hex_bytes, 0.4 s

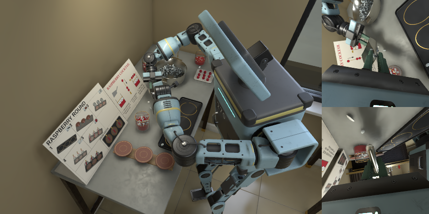R -31 992 1030, 11 54 -83, 99 0 13, 15. L -2 904 933, -9 71 70, 32 69 -65, 15. Base. Camera 1970, 1 74 68, 100 -1 0

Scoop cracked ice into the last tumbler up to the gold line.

8017FC800800800800FFF800800800800800800EBE800800800
